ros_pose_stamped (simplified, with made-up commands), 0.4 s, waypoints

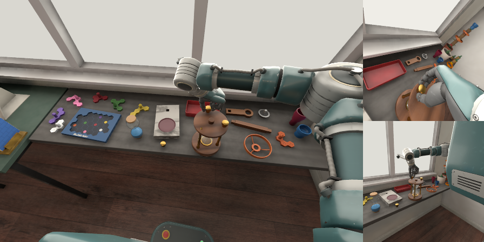R 555 -21 200, 2 2 -100, 51 -86 -1, 20, tips 15 29 125, 24 64 126, 6 64 126, -10 40 65, -22 39 60. Base. Camera 128 11 664, 59 11 -80, 18 -98 0
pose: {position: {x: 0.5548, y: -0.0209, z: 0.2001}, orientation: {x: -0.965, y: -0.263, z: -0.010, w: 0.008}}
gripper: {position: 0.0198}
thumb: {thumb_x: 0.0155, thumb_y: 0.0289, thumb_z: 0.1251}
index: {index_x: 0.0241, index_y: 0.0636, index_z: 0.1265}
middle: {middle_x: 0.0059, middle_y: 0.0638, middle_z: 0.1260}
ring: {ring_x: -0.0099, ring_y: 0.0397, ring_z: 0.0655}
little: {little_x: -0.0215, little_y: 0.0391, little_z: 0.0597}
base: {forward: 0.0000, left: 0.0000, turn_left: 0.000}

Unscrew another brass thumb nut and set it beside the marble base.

pose: {position: {x: 0.5559, y: -0.0221, z: 0.2004}, orientation: {x: -0.777, y: -0.629, z: -0.010, w: 0.008}}
gripper: {position: 0.0041}
thumb: {thumb_x: 0.0160, thumb_y: 0.0412, thumb_z: 0.1216}
index: {index_x: 0.0229, index_y: 0.0587, index_z: 0.1244}
middle: {middle_x: 0.0058, middle_y: 0.0603, middle_z: 0.1239}
ring: {ring_x: -0.0099, ring_y: 0.0402, ring_z: 0.0630}
little: {little_x: -0.0205, little_y: 0.0391, little_z: 0.0567}
base: {forward: -0.0001, left: 0.0000, turn_left: 0.000}
